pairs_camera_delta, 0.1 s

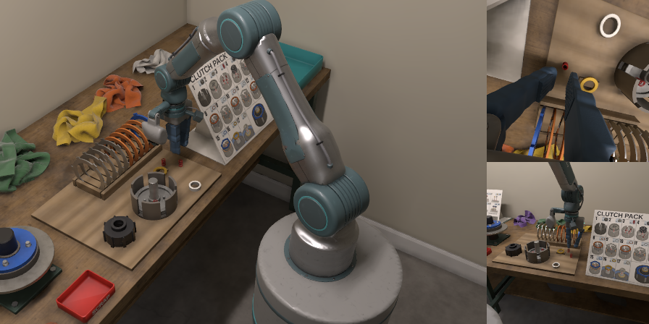R -200 -41 1608, -4 77 64, -50 54 -68, 19. Base. Camera 1108, 5 -76 -65

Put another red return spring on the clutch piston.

position x=-1 y=+13 z=+10 rotation rx=+0.7 ry=-0.4 rz=+0.0 | base forward=+0 left=+0 turn_left=+0.0
